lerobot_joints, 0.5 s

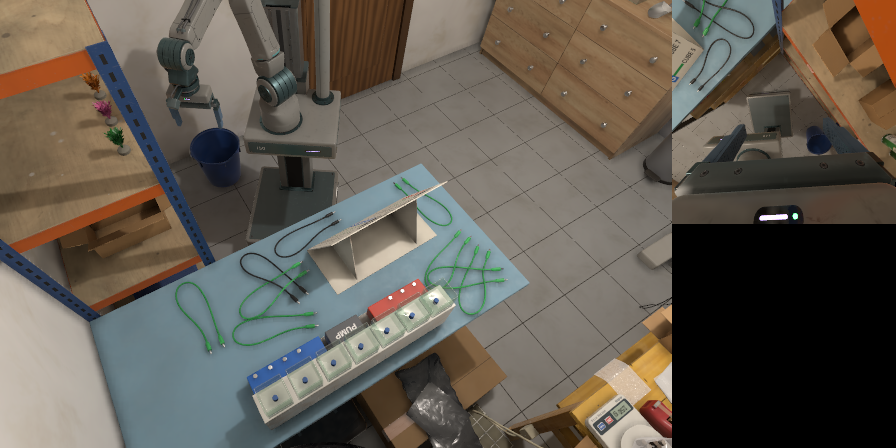R joints -53 -16 -67 108 -15 79 -11, 376 -168 395, 0 0 -100, 0 -100 0, 110. Torso joints 509. Base. Camera 1244 271 1266, -53 -2 -84, -7 100 2
{"j1.pos": -53.1, "j2.pos": -16.1, "j3.pos": -67.4, "j4.pos": 107.6, "j5.pos": -15.0, "j6.pos": 79.1, "j7.pos": -10.6, "grip.pos": 100, "t1.pos": 509.1, "forward.pos": 0.0, "left.pos": 0.0, "turn_left.pos": 0.0}

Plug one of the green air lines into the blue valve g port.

{"j1.pos": -53.1, "j2.pos": -16.0, "j3.pos": -67.3, "j4.pos": 107.6, "j5.pos": -15.0, "j6.pos": 79.1, "j7.pos": -10.4, "grip.pos": 100, "t1.pos": 509.1, "forward.pos": 73.7, "left.pos": 9.4, "turn_left.pos": 15.2}
